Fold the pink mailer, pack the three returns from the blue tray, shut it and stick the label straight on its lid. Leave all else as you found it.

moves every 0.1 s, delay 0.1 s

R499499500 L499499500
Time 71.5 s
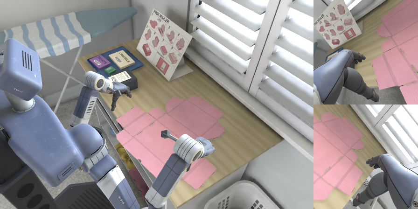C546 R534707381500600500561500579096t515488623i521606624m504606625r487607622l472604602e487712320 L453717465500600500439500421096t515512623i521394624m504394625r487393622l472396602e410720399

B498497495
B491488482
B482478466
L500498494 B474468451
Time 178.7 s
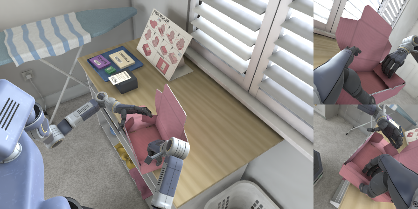C546 R494736395493600494450501587029t513525624i521570625m504568624r488571621l472571609e496719312 L471729441538529412410532471096t514537605i521371608m504370609r488370605l470377586e370740431

Rt500504500 Lt501501498
Lt502501498
L500500498500500499500t502500499i500502502m500502502r500502502l500501502
Rt501505499 L501500502499504498500t502497503m500501500r500507505l501505505
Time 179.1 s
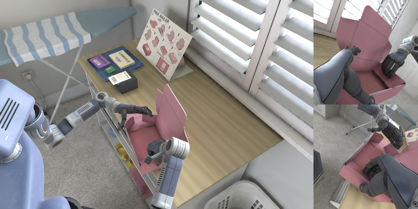C546 R494736395493600494450501587030t512525624i521570625m504569625r488571621l472571609e496719312 L471729441539529412410532471096t514537605i521370607m504370608r488369605l469375584e370741431

Rm500501500 L502500507498508497500t501495505i500503502m500501501r500506505
L502499509498507497500t500495505i500503501m500501500r500504504l501503503
L502499506t500496503i500502501
L501499503500502499500t500497502i500501501m500501501r500501501l501501501
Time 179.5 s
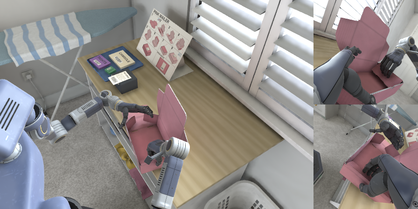C546 R494736396493600494450501587029t513526624i521570625m504570625r488571621l472571609e496719312 L472729444531525408409535478096t515533609i521374610m504372609r488375610l471380589e374737437

Rt500504499i500498500m500499500 L501499502500502500500i500501501m500501501r500501500
L501501502500502501500t500498502r500501500l500501501
L501503501499501503500t500498502i500501501m500501501r500501501
Ri501497500 L500503500i500501501m500501501r500501501l500501501
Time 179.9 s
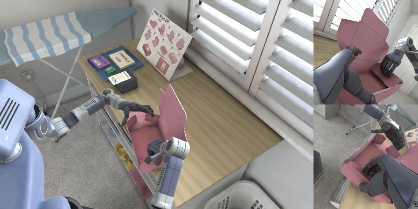C546 R494736396493600495450501587028t513527624i521571625m504570625r488571621l472571609e496719312 L473729445529525408408534481096t515530611i521375611m504373610r488377611l471381590e376736439

L498502499500501501500t500498501i500502501m500502501r500502501l500501501
Rt499503499 L498501499t499498501i500502501m500502501l500501502
Ri500497499 L498500500500502500500
L497500500
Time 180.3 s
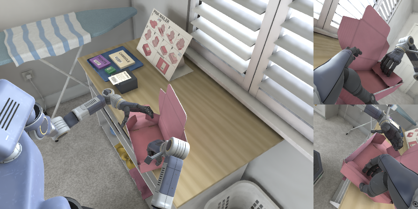C546 R494736396493600495450501587028t513527624i522570626m504570625r488571621l472571609e496720312 L472730445527525407407532482096t515529612i521377612m504375611r488379612l471382591e376735440

Rt499502499 L496500500500501500500t500499501
Lt500498502i500501501
Rt499502500 Lt500501500i500503503m500504504r499504503l500505504
Lt500495504i500509507m500510508
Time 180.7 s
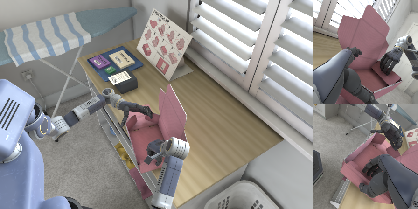C546 R494736396493600495450501587028t513526623i521570625m504570625r488571621l472571609e496720312 L471731445526525407407532483096t515527614i521378613m504375612r488379612l472383592e376735440

Ri499497500 Lt500492505i500509507m500510508r500504503l500505504
Lt500488507i500503502m500501500l500499500
Lt501476507i500512503m500505500r500504503l500501501
Ri500497499 Lt502459505i500521505m500511502l500502501
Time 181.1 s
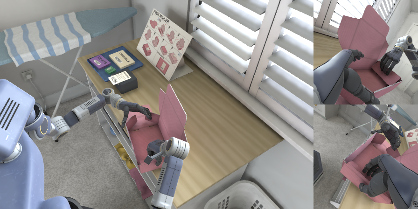C546 R494736396493600495450501587028t513526624i521570625m504570625r488571621l472571609e496719312 L471731445526525407407532483096t515517620i521386619m504383618r488384616l472387596e376735440

Lt500513494i500499501m500502503l500502502
Lt500526491m500498502
Lt499524494i500490498m500498502r500502501l500502501
Lt501503499i500497499m500500501r500501500l500501500
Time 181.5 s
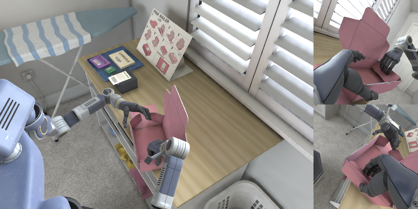C546 R494736396493600495450501587029t513526624i520570625m504570625r488571621l472571609e496719312 L471731445526525407407532483096t515520618i521389621m504387621r487387618l472389598e376735440

Ri501497500 L499496500500502500500t501499500i500497498m500498499r500497498l500497498
L499489503501507501500
Rt498503499 L504485507502512502500t500501499
L516490510502515503500t499501499
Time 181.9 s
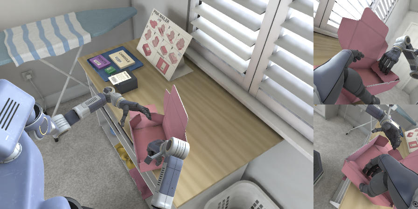C546 R494736395493600495450501587029t513526624i521569625m504570625r488571621l472571609e496719312 L471728447518526405406531491096t516520618i521386619m504385621r487384617l472387596e380730446

Ri500498499 L524496511502515503500t499501500
L522500509502513502500
L513501506501508501500
L505501502500503500500
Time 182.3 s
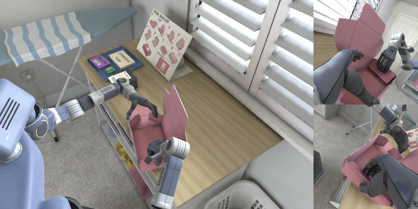C546 R494736396493600494450501587029t513526624i521570625m504570625r488571621l472571609e496720312 L479727451497529404405528511096t515521618i521386619m504385621r487384616l472387596e399716455

L500500500
hold
Ri500498500
L499501499
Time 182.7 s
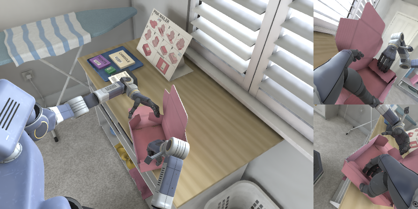C546 R494736395493600495450501587028t512526624i521570625m504570625r488571621l472571609e496720312 L480727452496529404405528513096t515521618i521386619m504385621r487384616l472387596e400716455

Rt499503500 L497502499
L497504498
L497505498
L497505497
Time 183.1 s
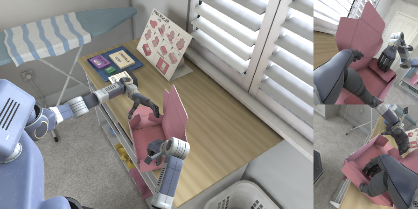C546 R494736395493600495450501587028t512526624i521570625m504570625r488571621l472571609e496719312 L479728451496529404405529513096t515521618i521386619m504385621r487384616l473387596e400716455

Rt500503499 L497504495
L496504494l498501501
L496504493l497501501
L496503492
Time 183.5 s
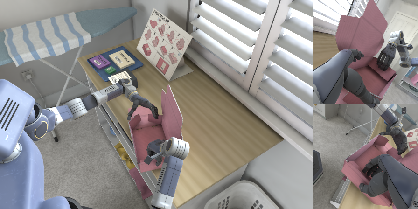C546 R494736395493600495450501587028t513526624i521570625m504570625r488571621l472571609e496719312 L478729450497530405405530512096t515521618i521386619m504385621r488384616l474386595e397719454

L496503492l496501501
L496502493
Ll495501501
hold
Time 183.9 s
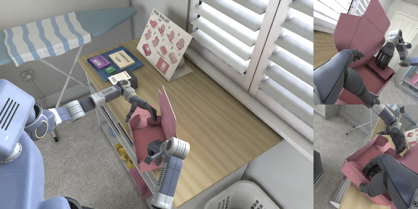C546 R494736395493600495450501587028t513526624i521570625m504570625r488571621l472571609e496719312 L476729448497530405405529512096t515521618i521386619m504385621r488384616l473387596e395721453

Ll495501500
Ll495501500
L499499499500500500500l495501500
Ll495501500
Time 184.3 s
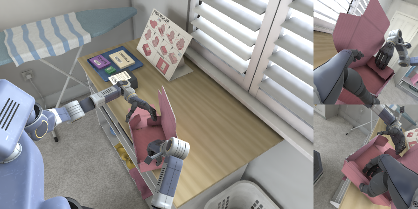C546 R494736395493600495450501587028t513526624i521570625m504570625r488571621l472571609e496720312 L477729447497530405405530513096t515521618i521386619m504385621r487384616l473389597e395721453

Ll496501500
L499501499l497500499
L499499499500500500500l497498498
Ll497497496
Ll497496495
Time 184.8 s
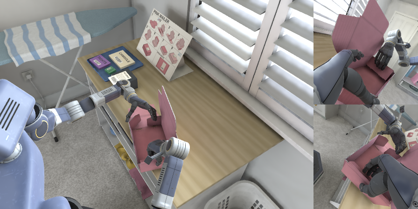C546 R494736395493600495450501587028t513526624i521570625m504570625r488571621l472571609e496720312 L476729448497530405406531513096t515521618i521386619m504385621r487384616l470390599e395721453

Rt500502499 Ll498496495
Ri500498500 Lt500501499i500496497m500496497r500497498l498490490
L500500499t499504498l498490489
Ll499491489
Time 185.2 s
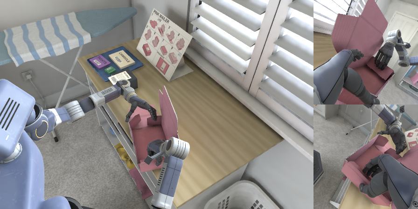C546 R494736396493600495450501587029t513526623i521569625m504570625r488571621l472571609e496720312 L476729448497530405406531513096t515523617i521383617m504382618r487382615l470383592e395721453

Rt500503500 Lt500502498r500499499l499495493
Ll499497495
L499503499500500499500l499498496
Ri501499500 L498507498501500498500l499499497
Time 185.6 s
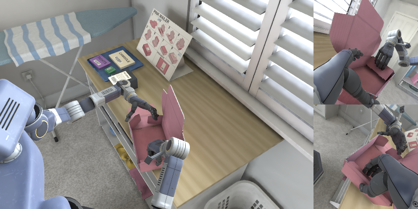C546 R494736395493600495450501587029t513526624i521569625m504570625r488571621l472571609e496719312 L476729448497530405406532513096t515525615i521382616m504381618r487381614l471379588e395721452

L498507498l499499498
L498505497l499500498
L499504496499499501500l498500498
Ri500499500 L500503495499497502500l498500498
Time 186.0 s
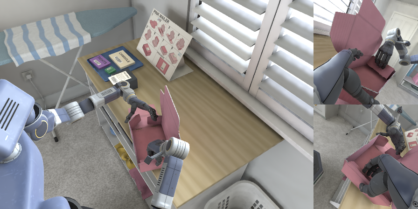C546 R494736395493600495450501587029t513526624i522570625m504570625r488571621l472571609e496719312 L476731447499532405407534512096t515525615i521382616m504381618r487381614l472380589e394722452

L501503494499495502500l498499498
Ri499498500 L501503494499493502500l497499498
L502503494499492502500l497499498
L502502494498492502500l497499498
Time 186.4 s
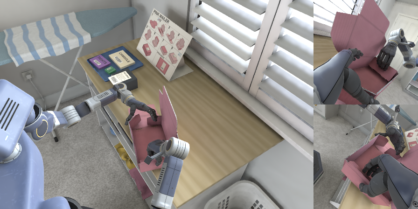C546 R494736395493600495450501587028t513526624i521570626m504570625r488571621l472571609e496719312 L477731445509532406406534503096t515525615i521382616m504381618r487381614l472381590e388728448

Ri500498499 L502502496l497499497
L501502497499499502500t501500500l496499497
Ri500499499 Lt501500501l496499497
Lt500501500i500503502m500503502r500503502l497502501
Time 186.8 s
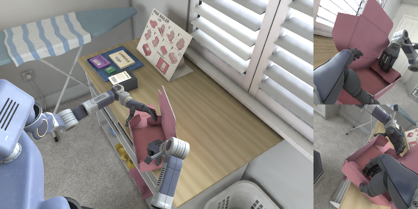C546 R494736395493600494450501587029t513526624i521570625m504570625r488571621l472571609e496719312 L477731444513532406406534499096t515525615i521382616m504381618r487381614l472381590e386729446

Li500504503m500505503r500505503l499505505
Li500504503m500505503l499506505
Lt500499501i500501501m500499500r500505503l499507506
Lt500485506i500506502m500502500
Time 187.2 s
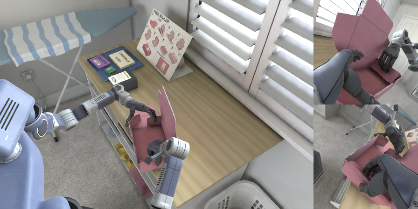C546 R494736395493600495450501587029t513526624i521570625m504570625r488571621l472571609e496719312 L477731444513532406406534499096t515526615i521386619m504385620r488386617l474386595e386729446

Rt499502499 Lt501469509i500514504m500507501r500502502l498505504
L500502498t503456508i500521505m500512502
Ri501498500 L500502499t503465504
L501501500t501473502i500516505m500512505r500506503l498508506
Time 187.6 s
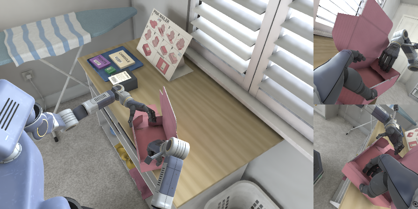C546 R494736395493600495450501587030t513525624i521570625m504570625r488571621l472571609e496719312 L477731445512532406406534499075t517490625i521406624m504396622r488388619l473390598e386729447

Rt500504500 L502499500t499488501i500507504m500508505r500510502l499510507
L501498501t498539494i500481496m500491500r500499499l499500500
Rt499504500 L500498500t498549489i500476493m500485496r500493497l499493495
Ri500497500 L500498500t499536490m500488496l500492494
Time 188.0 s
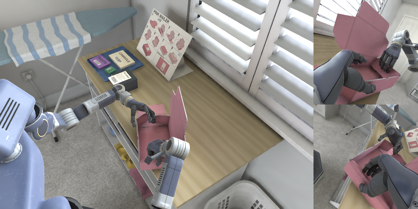C546 R494736395493600495450501587030t513525624i522570625m504570625r488571621l472571609e496719312 L478731445512531406406533499096t515513622i521394624m504392624r488390619l472392600e387729447

Rt499504499 Lt500507496l500495496
Lt500495502l500499500
Lt502495503l500501501
Ri499497500 Lt502497501
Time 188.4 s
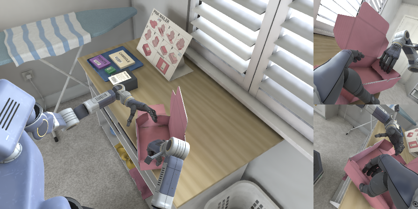C546 R494736395493600495450501587029t513526624i522570625m504570625r488571621l472571609e496719312 L478731445512531406405533499096t515520619i521388621m504388622r488387618l472389597e387729447

Lt500499500
Rt499504499 L501493500500501504500t499503498i500496498m500496498r500496497l500497498
Rt500504499i500497499 L503484501499503509500
R500499499 L513482501498504511500m500497498
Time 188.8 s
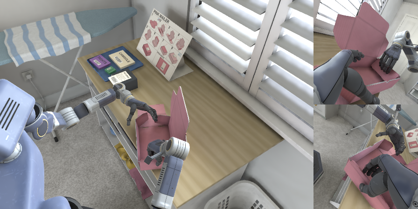C546 R494736395493600495450501587029t512526624i521570626m504570625r488571621l472571609e496719312 L479728446508531405404526501096t515521618i521385619m504384620r488384616l472387596e388726449

L527487501498504510500i500499499
Rt500504499 L529493501499502506500
L520498500
L509501499500500500500
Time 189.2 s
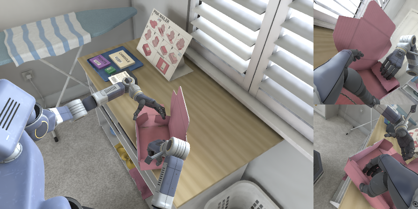C546 R494736395493600494450501587029t513526624i521570625m504570625r488571621l472571609e496719312 L489724446501529404401517504096t515522618i521384618m504384619r488383615l472386595e400718453

hold
hold
hold
Ri501496499 L497502500
L496504501
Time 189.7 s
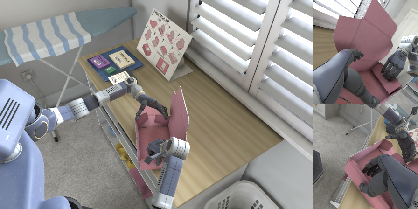C546 R494736395493600495450501587029t513526624i521570625m504570625r488571621l472571609e496719312 L490725446501529404401517504096t515522618i521384618m504384619r488383615l472386595e400718453

L496505500
L497505499l499499499
L496506497
L495506496
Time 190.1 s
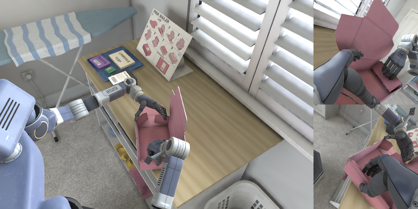C546 R494736395493600495450501587029t513526624i522570625m504570625r488571621l472571609e496719312 L488727447501529404402518504096t515522618i521384618m504384619r488383615l473386595e399719453

L492505495500499501500l497498499
Ri499497499 L489504496499498501500l497498499
L484503496499496501500l496499499e478511496
L479503496499495501500
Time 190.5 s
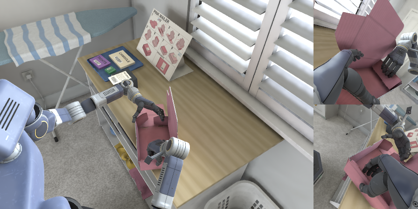C546 R494736395493600495450501587028t513526624i521570625m504570625r488571621l472571609e496719312 L485728445504530405402519502096t515522618i521384618m504384619r488383615l473384593e392723451

L476503494499494500500l497502502
L475501493500494499500
L475499492500494499500l501499499
L475499491500494499500
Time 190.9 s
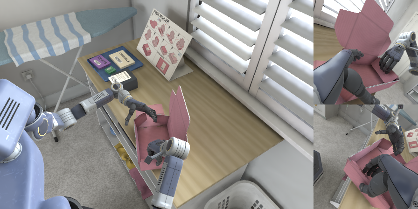C546 R494736396493600495450501587028t512526624i521570625m504570625r488571621l472571609e496719312 L475729443513530405402519493096t515522618i521384618m504384619r488383615l470387596e379732444

Rt501503500 L476500490500495499500l501498498
L477500490500495499500l500498498e480513479
Ri501498500 L482500491500496499500e484510482
L488500492500497499500
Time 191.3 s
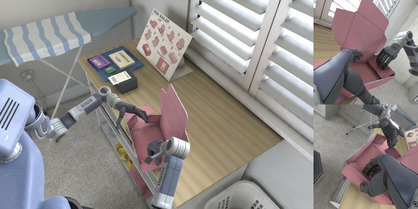C546 R494736395493600495450501587028t512526624i521569624m504570625r488571621l472571609e496719312 L465729440522530407404521484096t515522618i521384618m504384619r488383615l472388596e370738434

L494500495l499496497
Ri500499501 Ll499496496
Ll499497497
Rt502502499i499499500 Ll499498498
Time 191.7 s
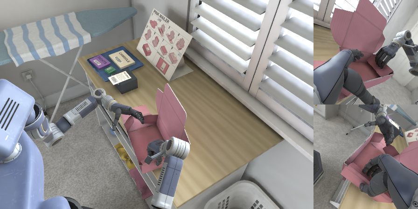C546 R494736395493600495450501587027t512527624i522568625m504570625r488571621l472571609e496719312 L463729439524530408404522482096t515522618i521384618m504384619r488383615l472386595e369739432

Ri499500500 Ll499497497
L500499499500500499500
L505497502501498493500
L510495506503497487500l498497497
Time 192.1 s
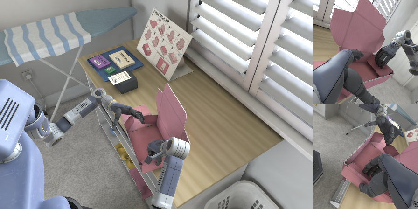C546 R494736395493600495450501587028t514526624i521569626m504570625r488571621l472571609e496719312 L464729439526530408405526482096t515522618i521384618m504384619r488383615l472386595e370740432

Rt500502500 L514497508504498486500l499499499
Ri500500499 L516501508504500488500l499500500
L514502506503500493500l500499500
Rt500502500 L510501504l500499499
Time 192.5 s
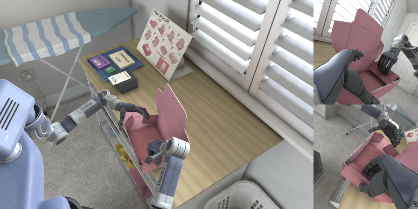C546 R494736395493600495450501587028t513526624i521569625m504570625r488571621l472571609e496719312 L470729443532529410411543482096t515522618i521384618m504384619r488383615l472387596e375739434

R499500499 L507501502
L506500501t499500500
L504500501
Ri500500501
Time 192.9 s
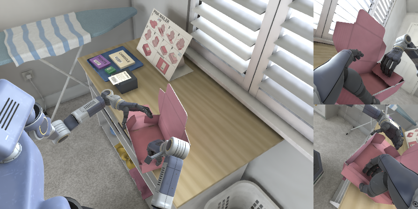C546 R494736395493600495450501587029t513526624i521570625m504570625r488571621l472571609e496719312 L473729444532530410411543482096t515523617i521384618m504384619r488383615l472386595e377738436

Rt499502500
Lt499499500
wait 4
Ri501499499
Rt499503499
hold
hold
Ri500499500 L498495498499500500500t500497501i500502501m500501500r500506504l500506505
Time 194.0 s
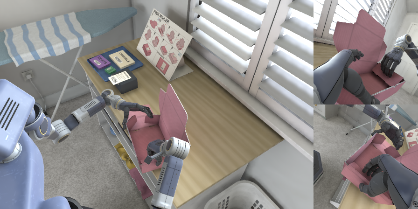C546 R494736395493600494450501587029t513526624i522570625m504570625r488571621l472571609e496719312 L473729444532530410411543482096t515522617i521384618m504384619r488383615l472386595e377738436

L496491497499500501500t500490504i500506503m500503501
Rm500500499 L497489499498500503500t501477507i500513505m500507502
Ri499499500 L500488502496500504500t501475506i500513504m500507502e498495508
Rt499502499 L501489504495500503500t500484503i500507502m500504501e499494509
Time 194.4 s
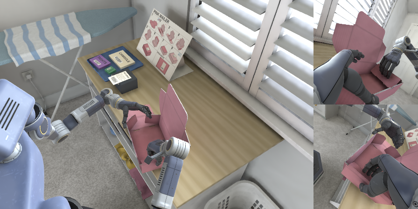C546 R494736395493600495450501587029t513526624i521570625m504570624r488571621l472571609e496719312 L472725443531528409410540481096t515507623i521394622m504389621r488389619l472392600e376737437

L500493504495500503500t500487502i500510504m500508504r500503502l500503502
Ri500498500 L499497503497500501500t500489502i500509504m500508504
L499498502499500499500t500518498i500496500m500500502r500505502l500504502
L499499503500500498500m500499501
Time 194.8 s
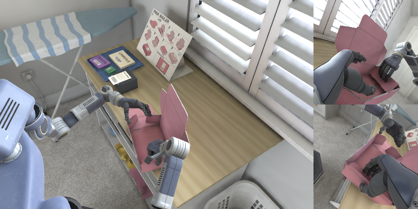C546 R494736395493600495450501587029t513526624i521570625m504569624r488571621l472571609e496719312 L473723445531523408409536479074t515490626i521405627m504397625r488392621l472395602e376736439

L500500504500500498500t500517497i500495499m500502500r499505500l500502501
Rm500500501 L501500505500499498500t500503499l500500501
L501499505501499498500t500498501i500504501m500505500r500505500l500503502
Rt499502500 L501499505500500498500t500493502i500502501m500501501r500503500
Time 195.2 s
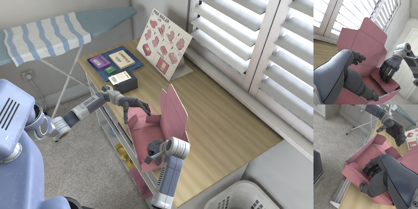C546 R494736395493600495450501587029t513526624i521570625m504570624r488571621l472571609e496719312 L473723448532523408410538478096t515510623i521398625m504398625r487398621l472397603e377735440

L502499505500500498500t500486502i500505501m500502500r500504500l500504502
Ri501498500 L502500505500500498500t500495501i500503500m500501500r500503500
L502500505500500498500t500489502i500506501m500505500r500504500l500502501
L502499504500500498500t500502499i500499499m500503500
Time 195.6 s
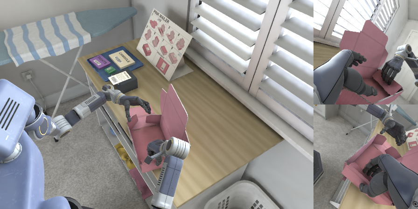C546 R494736395493600495450501587029t513526624i521570625m504570625r488571621l472571609e496719312 L474723450533521408412541478083t515500626i521404626m504401625r487402621l472404606e379734441

L501499503500500498500i500501499m500504500
Ri500498500 L500501503500500497500
L500502502500500497500t500489501i500506501m500505500
L500503501500500497500t500500499i500501500m500501500
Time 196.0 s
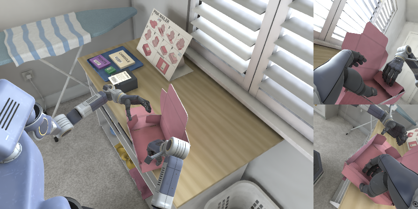C546 R494736396493600495450501587029t513526624i522570626m504570625r488571621l472571609e496719312 L475723452534520408413545478080t515501625i521405626m504405625r487404621l472404607e381734442

Ri499498500 L500503501501500497500t500491500i500505500m500503500
L500502500t500506499i500498499m500498500
hold
Ri500498499
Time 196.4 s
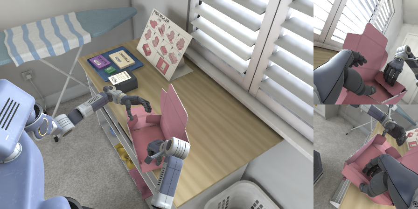C546 R494736395493600495450501587029t513526624i521570626m504570625r488571621l472571609e496719312 L475724453534519408415548478074t515497625i521408626m504407625r487405621l472404607e381734442

hold
Rt500502500 L500500500
L502501502
L503501503
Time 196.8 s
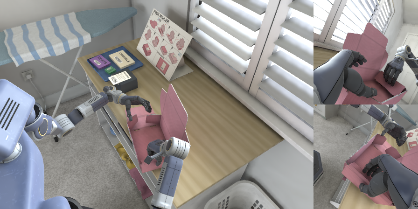C546 R494736395493600495450501587029t513526624i521570625m504570625r488571621l472571609e496719312 L475725454534519408415547478080t515500625i521406625m504405625r487405621l472404607e382734442

L502502502
L501504500500502500500
L503504496500507499500
Rt500502499 L506504493500511498500t497501500
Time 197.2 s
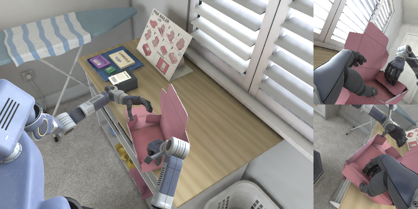C546 R494736395493600495450501587029t513526624i521570625m504570625r488571621l472571609e496719312 L476726454530519406414548482078t519499625i521406625m504405625r487405621l472404607e385731444

Ri501498500 L508504492500511498500t495502499
L508503492500510498500t493504499
L508502493500509498500t492506499
L507501493500507498500t492507499
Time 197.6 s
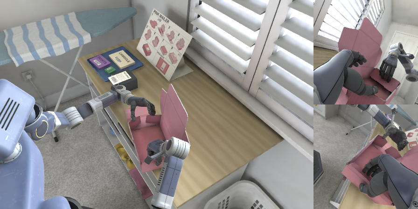C546 R494736395493600495450501587029t513526624i522570625m504570625r488571621l472571609e496719312 L480727451515518403413550496077t519497625i521406625m504405625r487405621l472404607e395726449

L504501495t492507498
Rt499502500 L500501497500501499500t492507498
hold
Ri499497499 L499502498t492507498
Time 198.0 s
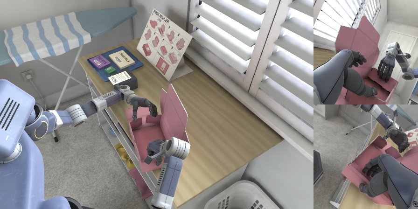C546 R494736395493600495450501587028t513526624i522570625m504570625r488571621l472571609e496719312 L481726450512518402414551498079t516499625i521406625m504405625r487405621l472404607e398724449

Lt492507498
L500503498500500500500
L500504498499500503500t492507498
L501505498499500505500t491507498
Ri500498500 L501505498499501506500
